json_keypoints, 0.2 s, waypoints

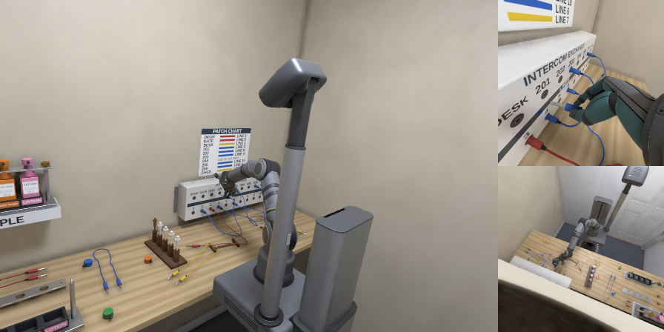R 627 -241 189, 53 -1 -85, -2 -100 0, 2, tips 14 29 104, 16 49 105, 6 38 53. Base. Camera -471 729 777, 68 -69 -26, -68 -72 11
{"arm": {"points": [563.9, -239.4, 290.7, 627.7, -229.7, 189.0, 627.2, -251.7, 189.0], "thumb": [13.9, 29.1, 104.1], "index": [15.7, 49.3, 105.5], "middle": [5.5, 38.0, 52.9]}, "base": [0.0, 0.0, 0.000]}

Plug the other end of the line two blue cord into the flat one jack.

{"arm": {"points": [567.0, -238.9, 289.6, 631.1, -230.2, 188.0, 630.7, -250.2, 188.0], "thumb": [14.8, 34.0, 102.1], "index": [14.2, 43.4, 102.5], "middle": [5.5, 38.1, 52.9]}, "base": [0.4, 0.6, 0.000]}
